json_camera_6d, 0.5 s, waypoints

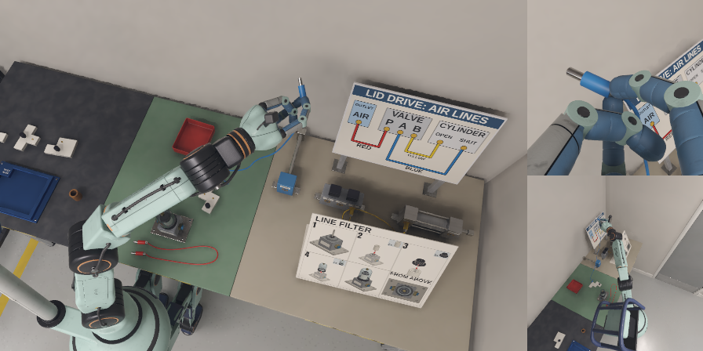R 81 -158 855, 77 -57 28, 39 77 51, 15, tips 0 28 101, 8 -1 141, -10 3 143. Base. Camera 1408, 0 -38 -92
{"arm": {"position": [0.081, -0.158, 0.855], "rotation": [0.505, 0.283, -0.815, 0.386, 0.771, 0.507], "gripper": 0.015, "thumb": [0.000, 0.028, 0.101], "index": [0.008, -0.001, 0.141], "middle": [-0.010, 0.003, 0.143]}, "base": [0.000, 0.000, 0.000]}

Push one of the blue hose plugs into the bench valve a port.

{"arm": {"position": [0.081, -0.158, 0.855], "rotation": [0.505, 0.283, -0.815, 0.387, 0.770, 0.507], "gripper": 0.014, "thumb": [0.000, 0.028, 0.101], "index": [-0.009, -0.002, 0.131], "middle": [0.007, 0.000, 0.133]}, "base": [-0.004, -0.081, 0.000]}
